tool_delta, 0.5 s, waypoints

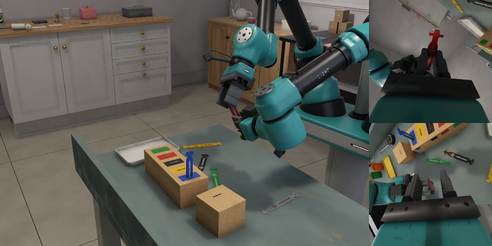R 116 368 1025, -39 77 -51, -33 40 86, 42. L 154 413 1000, -40 24 89, -82 34 -46, 17. Camera 571, 0 39 92, 100 1 0

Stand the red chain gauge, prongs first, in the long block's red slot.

R500498501498501501459 L499500500500500500483
